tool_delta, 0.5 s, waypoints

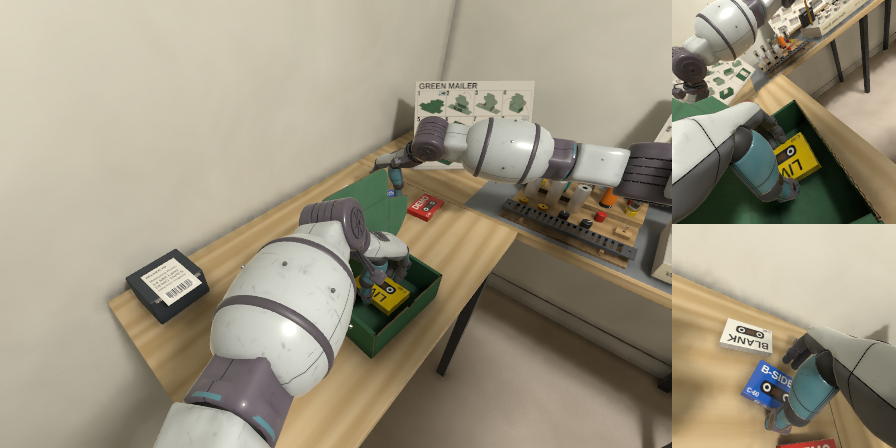R 156 575 842, -1 100 0, -47 -1 88, 91, tips 21 2 153, 30 114 155, 6 113 155. L 98 550 455, 1 100 1, -75 1 -67, 65, tips 22 -15 153, 30 -101 155, 6 -101 154. Base. Camera 615, 0 64 77, 100 0 0

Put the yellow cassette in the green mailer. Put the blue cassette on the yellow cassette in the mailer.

R499499516500499499485t500507500i500492500m500490500 L501500536500500500486t501486499i500508500m500506499 B500500500
